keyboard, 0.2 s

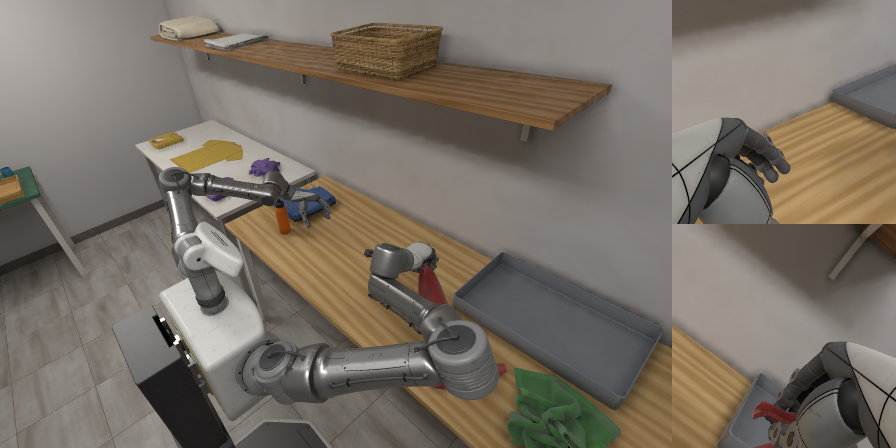R 188 793 835, 25 94 22, 71 -33 62, 4, tips 18 46 132, 24 65 135, 6 66 135, -12 61 132. L -152 848 1216, 26 91 -31, -86 8 -50, 69, tips 12 -8 134, 25 -93 135, 7 -93 135, -12 -94 131. Base. Camera 1131, -5 58 81, 100 9 0

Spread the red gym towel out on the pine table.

R> a6 r33 w10 i2 q1 l2 x4 L> a4 r1 w6 k3 l2
